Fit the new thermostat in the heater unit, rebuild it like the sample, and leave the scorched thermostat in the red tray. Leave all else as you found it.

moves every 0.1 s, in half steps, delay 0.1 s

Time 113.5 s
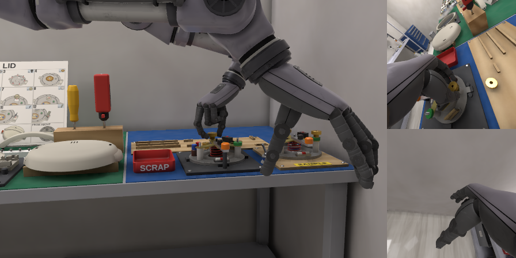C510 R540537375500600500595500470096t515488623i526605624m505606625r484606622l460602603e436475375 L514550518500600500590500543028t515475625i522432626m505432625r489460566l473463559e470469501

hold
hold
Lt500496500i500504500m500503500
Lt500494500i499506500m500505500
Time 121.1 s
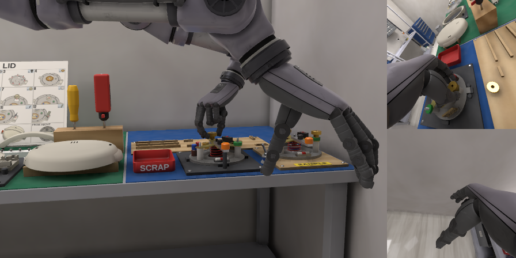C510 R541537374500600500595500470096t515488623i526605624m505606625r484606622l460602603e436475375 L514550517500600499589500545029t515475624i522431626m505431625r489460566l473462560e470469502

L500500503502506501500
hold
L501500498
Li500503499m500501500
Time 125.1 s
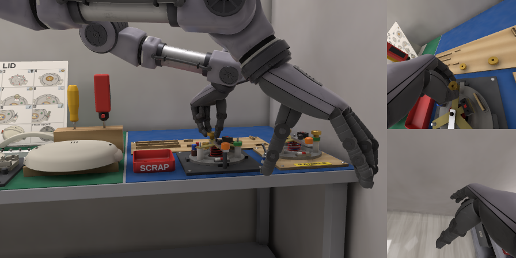C510 R541537375500600500595500470096t515488623i526605624m505606625r484606622l460602603e436475375 L514550517501600500577499436019t515472624i522437625m505438624r488457556l472460551e455481491

L498498499499426502500
L498498499499470502500
hold
hold
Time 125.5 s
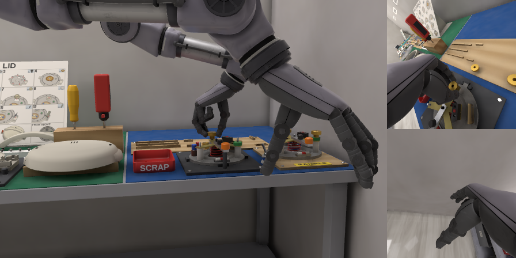C510 R541537375500600500595500470096t515488623i526605624m505606625r484606622l460602603e436475375 L514550517500600500594500466019t515472624i522437625m505438625r488457556l472460551e463477492

L500500500500504500500t501490497i500505498m500504499
L500500500500506500500t500496499i500502499m500502499
L498500499500514500500t500501500i500499500m500499500
L500500500500528500500
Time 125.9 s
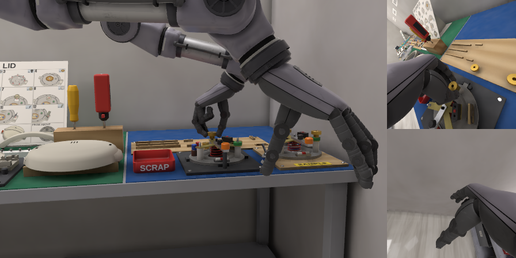C510 R541537375500600500595500470096t515488623i526605624m505606625r484606622l460602603e436475375 L514550517500600500592500461021t515473624i522437625m505438625r488457556l472460551e462478492

L500500500501562498500i500499500m500499500
L500500500501594498500t500501500i500499500m500499500
L498502499500608500500t500502500i500498500m500498500
L500500500500610500500t500503500i500498500m500497500
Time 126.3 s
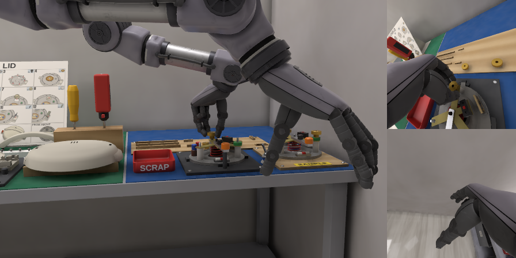C510 R540537374500600500595500470096t515488623i526605624m505606625r484606622l460602603e436475374 L514550517500600499554500416024t515474624i522435625m505436625r488457556l472460551e448484491

L500500500501610498500t500501500m500498500
L500500500501612498500i500498500m500498500r500501502l500501502
L500500500501614498500t500499500m500498500r500501505l501502505
L502498501500610497500r500501505l501503505
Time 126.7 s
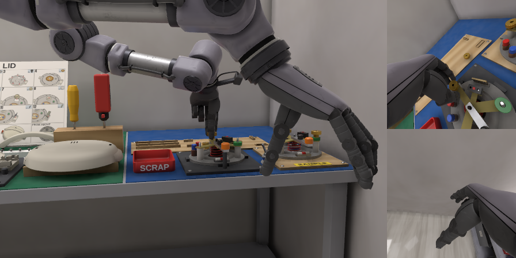C510 R540537374500600500595500470096t515488623i526605624m505606625r484606622l460602603e436475374 L514550517499600500474500403028t515475624i522432625m505433625r488458558l473461553e427487499

L500498500500610497500r500501505l500502505
L500498500498612499500r500501505l500500504
L500498500498612499500r500501505
L502498501498610499500l500500502
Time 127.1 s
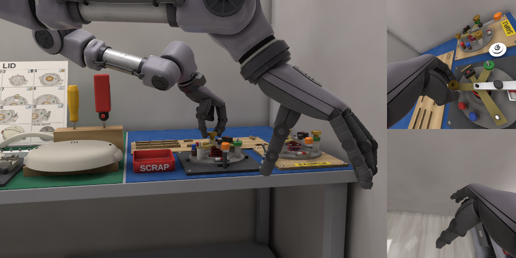C510 R540537375500600500595500470096t515488623i526605624m505606625r484606622l460602603e436475374 L514550517499600500412499453028t515475624i522432625m505432625r489459565l473462558e414480516

L500498500498600499500
L503498500497592498500
L502498501497586498500
L500498503498582499500
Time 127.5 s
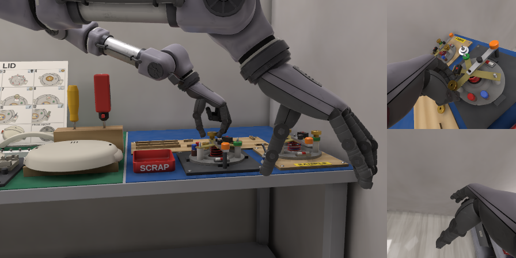C510 R540537375500600500595500470096t515488623i526605624m505606625r484606622l460602603e436475375 L514550517499600500402499522028t515475624i522432625m505432625r489460566l473463559e416470531

L502498501500578500500
L503498500499580502500
L503498500499582502500
L503496500497582500500
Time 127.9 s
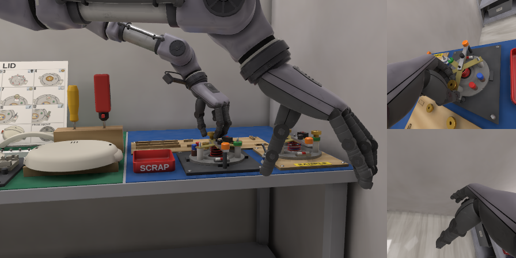C510 R541537375500600500595500470096t515488623i526605624m505606625r484606622l460602603e436475375 L514550518499600502431498573028t515475624i522432625m505432625r489460566l473463559e428463537

L501496498497592500500
L503496500499604502500
L503498500499610502500
L501498498499612502500
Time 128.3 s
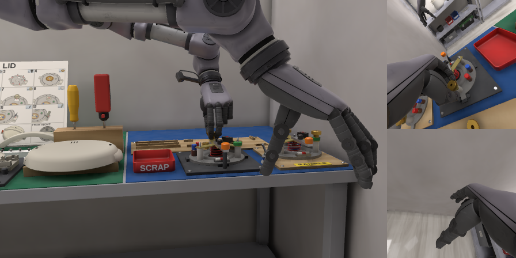C510 R541537375500600500595500470096t515488623i526605624m505606625r484606622l460602603e436475375 L514550518501600501499499600028t515475624i522432625m505432625r489460566l473463559e446467527

L501498498500612503500
L501498498500610503500
L502496497500612503500
L500496497503608502500
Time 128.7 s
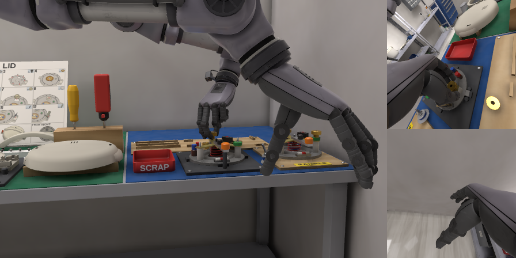C510 R541537375500600500595500470096t515488623i526605624m505606625r484606622l460602603e436475375 L514550518501600499572500569028t515475624i522432625m505432625r489460566l473463559e466469508

L501496496503570502500
L501498498500528503500
L500498503502506501500
L500500500
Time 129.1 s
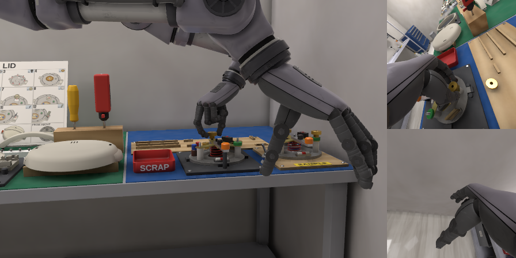C510 R541537375500600500595500470096t515488623i526605624m505606625r484606622l460602603e436475375 L514549518500600500590500543028t515475624i522432625m505432625r489460566l473463559e470469501

hold
Lt500499500i500501500
Lt500496500i500505500m500504500
L500500500500498500500t500496500
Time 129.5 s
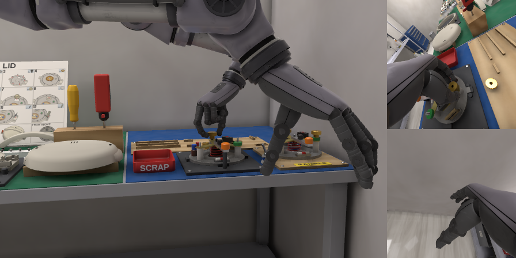C510 R541537375500600500595500470096t515488623i526605624m505606625r484606622l460602603e436475375 L514550517500600500590500543026t515474624i522433625m505433625r489460566l473463559e470469501

Lt500499500i500505500m500504500
L500500500500498500500t500501500i500505500m500504500
L500502500500498500500i500501500m500504500
L500500500500496500500i500499500m500502500
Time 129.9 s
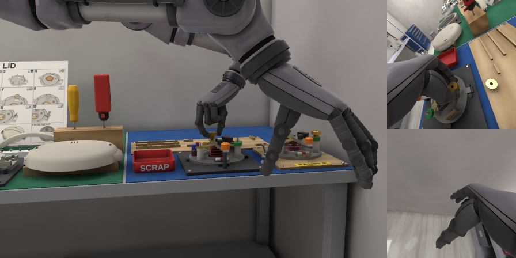C510 R540537375500600500595500470096t515488623i526605624m505606625r484606622l460602603e436475375 L514550517500600500590500544022t515475624i522437626m505438625r489460566l473463559e470469501

L502500501500490500500t500494499i500503499r500500499
L502500501500480500500t501490498i499506498m500503498r500500497l500500498
L500500500500446500500t501491498
L499500502500412500500t501492498m500504498r500500497l500500497
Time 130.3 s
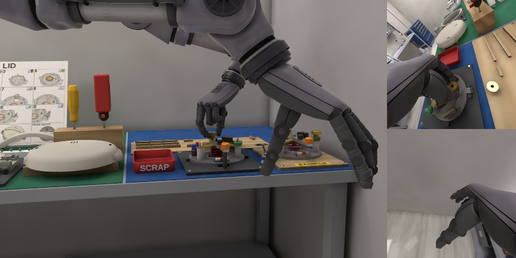C510 R541537374500600500595500470096t515488623i526605624m505606625r484606622l460602603e436475375 L514550517500600500579500562020t515473624i522438625m505438625r489460564l473463558e468469505

L499500502498392499500t501491498r500500497
L499500502498390499500t502490498i499506499l500500498
L499498502498388499500t502489497i499507498m500506498r500500497l500500498
L499498502498390499500l500500498
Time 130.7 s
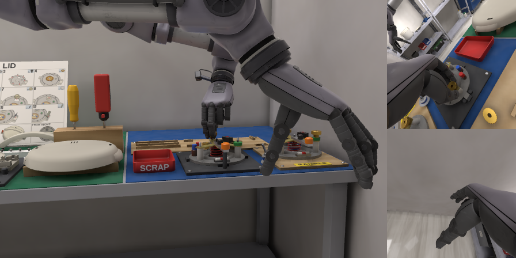C510 R541537374500600500595500470096t515488623i526605624m505606625r484606622l460602603e436475374 L514550517499600501510499600019t515472624i522438626m505437625r489460560l473463555e450468524

L499500502498388499500r500499497l500499498
L499500502500392497500l500499498
L498500503500402497500r500499498l500499498
L498500503500414497500
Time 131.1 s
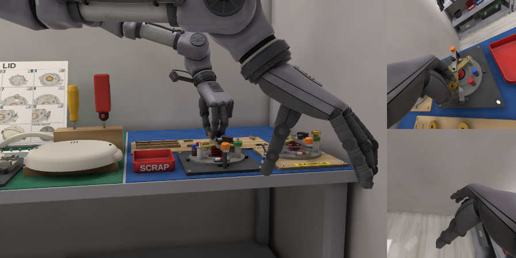C510 R541537374500600500595500470096t515488623i526605624m505606625r484606622l460602603e436475374 L514550517499600501436499576019t515471624i522437625m505437625r488459557l473462553e430463537

L498500503500420497500
L498498503501424498500i499509498r500499499l500499499
L496498502501424498500
L497498500501420498500
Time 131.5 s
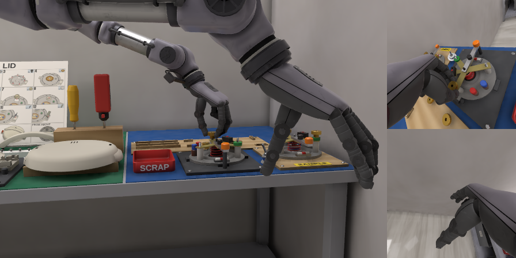C510 R541537374500600500595500470096t515488623i526605624m505606625r484606622l460602603e436475374 L514550517499600500404499529019t515471624i522437626m505437625r488458556l472461551e418468533

L499500502501412498500
L499500502503408500500
L498500503503400500500
L498500503503392500500
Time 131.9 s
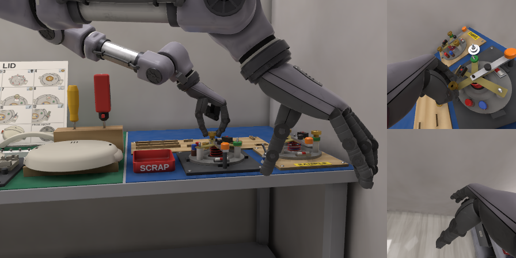C510 R541537375500600500595500470096t515488623i526605624m505606625r484606622l460602603e436475375 L515550517500600499408499461019t515471624i522437626m505437625r488457556l472460551e414478519

L498498503503388500500
L496498502502388501500
L496498502502388501500
L497500500503390502500
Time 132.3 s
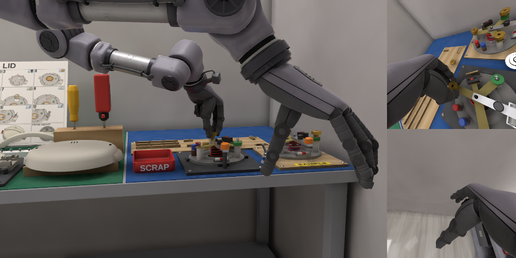C510 R541537375500600500595500470096t515488623i526605624m505606625r484606622l460602603e436475375 L515550517501600499468499405019t516471624i522437626m505438625r488457556l472460551e425487501

L497498500502392504500
L497498500500388503500
L497500500502390501500
L498500499502390501500
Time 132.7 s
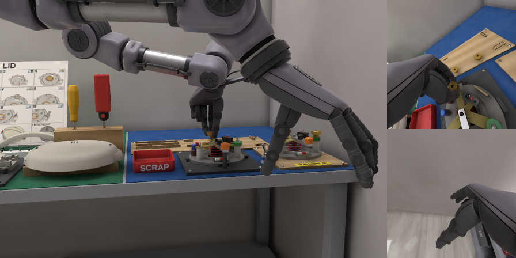C510 R541537375500600500595500470096t515488623i526605624m505606625r484606622l460602603e436475375 L514549518501600500548499412019t516472624i522438626m505438625r488457556l472460551e446485492

L498498499499392502500
L498498499499396502500
L498498499499434502500
L498496499500474500500t499489498l500499499
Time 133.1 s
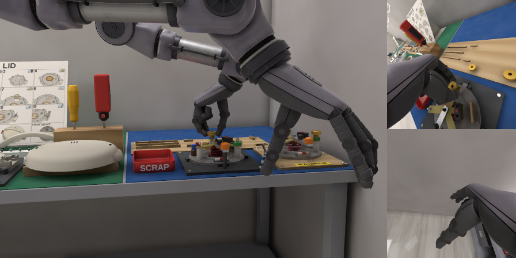C510 R541537375500600500595500470096t515488623i526605624m505606625r484606622l460602603e436475375 L514549517500600500593500463019t516472624i522438626m505438625r488457556l472460551e462478492

L498498499500496500500
L500498500
L500496500
hold
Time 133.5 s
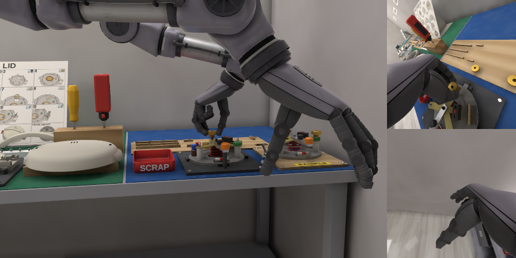C510 R541537375500600500595500470096t515488623i526605624m505606625r484606622l460602603e436475375 L514548517500600500594500465019t515473624i522439626m505439625r488457556l472460550e462477493

L500498500
hold
hold
L500488500500510500500
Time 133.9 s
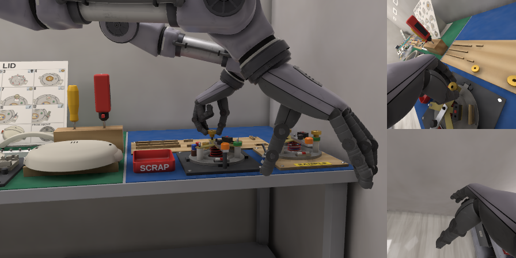C510 R541537375500600500595500470096t515488623i526605624m505606625r484606622l460602603e436475375 L514548517500600500594500465019t514473624i522439626m505438625r488457556l472460550e462477493

L500476500500524500500
L500472500500548500500t502488496i500506497m500504498
L500472503500570500500
L505474516500586500500
